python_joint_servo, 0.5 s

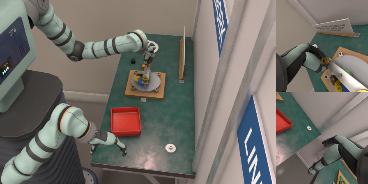R joints 17 14 -22 125 49 -118 58, 408 -115 163, 0 0 -100, 96 26 0, 81, tips 13 -10 103, 18 89 104, 3 90 105. L joints 14 20 8 102 28 -128 112, 422 441 97, 1 0 -100, -21 -98 0, 19, tips 13 -24 104, 20 -55 106, 5 -55 105. Torso joints 334. Base. Camera 614 -592 928, -16 70 -70, 97 23 1
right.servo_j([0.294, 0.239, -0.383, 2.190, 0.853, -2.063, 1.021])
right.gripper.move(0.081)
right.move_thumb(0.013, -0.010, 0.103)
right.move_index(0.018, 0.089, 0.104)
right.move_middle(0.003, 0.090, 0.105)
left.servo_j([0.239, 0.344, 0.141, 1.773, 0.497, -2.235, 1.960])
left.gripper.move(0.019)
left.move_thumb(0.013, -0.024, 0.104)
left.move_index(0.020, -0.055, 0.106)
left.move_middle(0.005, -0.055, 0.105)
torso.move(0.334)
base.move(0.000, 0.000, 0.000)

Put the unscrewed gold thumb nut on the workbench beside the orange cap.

right.servo_j([0.293, 0.239, -0.383, 2.190, 0.853, -2.061, 1.020])
left.servo_j([0.286, 0.284, 0.187, 1.756, 0.454, -2.332, 2.036])
left.gripper.move(0.004)
left.move_thumb(0.014, -0.041, 0.099)
left.move_index(0.018, -0.044, 0.102)
left.move_middle(0.005, -0.045, 0.101)
